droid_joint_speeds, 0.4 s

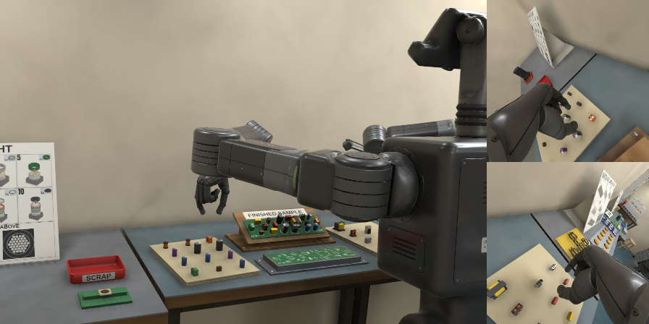R joints 108 33 -109 89 70 -98 122, 568 -250 908, 0 1 -100, 37 -93 -1, 19, tips 15 21 124, 15 66 125, 6 44 73, -10 40 66, -21 39 59. L joints 97 29 -93 72 60 -107 118, 604 274 911, -1 0 -100, -18 -98 0, 16, tips 15 -25 125, 16 -68 126, 6 -44 74, -10 -40 66, -22 -39 60. Torso joints 234. Camera -658 727 1301, 90 -38 -19, -38 -92 6

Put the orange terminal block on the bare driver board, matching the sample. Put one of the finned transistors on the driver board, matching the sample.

[-0.14, -0.16, -0.07, -0.54, 0.08, 0.01, 0.13, 0.91, 0.000, 0.011, -0.002, 0.000, -0.003, -0.001, 0.000, -0.001, -0.003, -0.001, 0.000, -0.001, 0.000, 0.000, 0.000, -0.16, -0.35, 0.04, -0.71, 0.00, -0.02, 0.25, 0.97, 0.000, -0.017, -0.004, 0.001, 0.012, -0.003, 0.000, 0.002, -0.003, 0.000, 0.001, -0.003, 0.000, -0.002, -0.004, -0.002]
